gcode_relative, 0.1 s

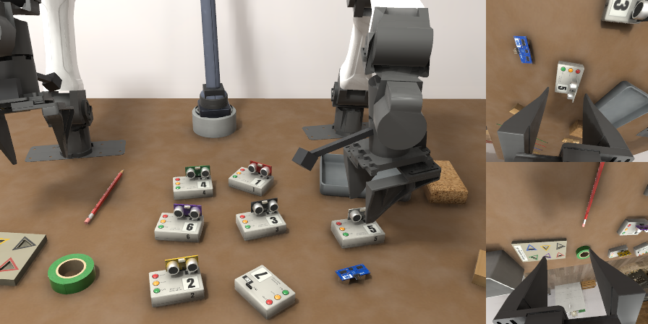R 295 -309 119, 38 6 -92, 0 100 7, 75. L 436 175 65, -2 16 -99, -100 -1 1, 62. Camera 1000 -105 480, -86 15 -49, 17 99 0

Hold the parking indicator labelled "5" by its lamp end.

T1 G91 G1 X-0.2 Y0.3 Z0.0 A0.3 B0.4 C-0.5 S75.0
T2 G91 G1 X0.2 Y0.7 Z-1.7 A0.2 B0.1 C0.3 S62.0
